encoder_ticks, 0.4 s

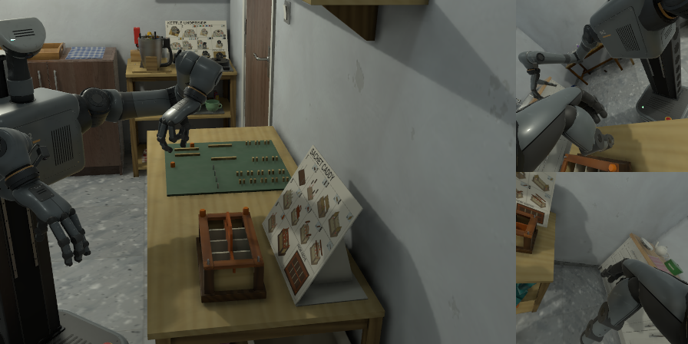R joints 25 65 5 124 62 -98 35, 535 -336 274, 0 0 -100, 100 0 0, 96, tips 17 -13 122, 29 106 123, 6 107 125, -18 107 121. L joints 49 72 -12 117 131 -101 -47, 425 191 295, 2 0 -100, 38 92 1, 32, tips 17 -23 124, 26 -71 125, 6 -71 124, -13 -40 67. Torso joints 538. Base. Camera 1363 -1011 879, -45 80 -40, 87 49 2
2338,2791,2102,3458,2759,934,2449,96,17,-13,122,29,106,123,6,107,125,-18,107,121,2605,2872,1914,3375,3541,903,1512,32,17,-23,124,26,-71,125,6,-71,124,-13,-40,67,538,0,0,2048

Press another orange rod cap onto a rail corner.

2342,2791,2098,3456,2759,934,2450,96,17,-13,122,29,106,124,6,107,125,-18,107,121,2271,2993,2297,3516,3704,891,1511,32,17,-22,123,26,-71,125,6,-72,124,-13,-41,66,536,0,0,2048
